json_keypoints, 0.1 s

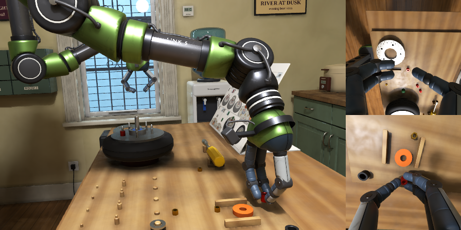R 683 -331 46, -2 5 -100, -25 97 5, 3, tips 0 -13 145, 12 8 147, -12 7 147. L 443 360 169, 0 0 -100, 100 -7 0, 30, tips 0 24 129, 12 -23 131, -12 -23 131. Base. Camera 486 -800 284, 7 98 -18, 100 -8 -4
{"right": {"points": [684.8, -336.4, 165.6, 685.6, -341.9, 45.2, 679.7, -319.3, 46.4], "thumb": [0.0, -12.6, 145.3], "index": [11.5, 8.3, 146.9], "middle": [-11.5, 7.5, 147.0]}, "left": {"points": [443.6, 360.2, 288.7, 468.4, 358.3, 168.6, 418.1, 362.0, 168.8], "thumb": [0.0, 24.1, 129.0], "index": [11.5, -23.4, 130.8], "middle": [-11.5, -23.4, 131.2]}, "base": [0.0, 0.0, 0.000]}

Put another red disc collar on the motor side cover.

{"right": {"points": [658.3, -293.5, 192.8, 658.7, -297.3, 72.4, 652.7, -278.3, 73.5], "thumb": [0.0, -9.2, 144.0], "index": [11.5, 5.3, 145.7], "middle": [-11.5, 4.9, 145.8]}, "left": {"points": [443.2, 360.5, 288.7, 468.1, 358.5, 168.7, 417.6, 362.3, 168.8], "thumb": [0.0, 24.2, 128.9], "index": [11.5, -23.3, 130.9], "middle": [-11.5, -23.5, 131.1]}, "base": [-0.1, 0.1, 0.000]}
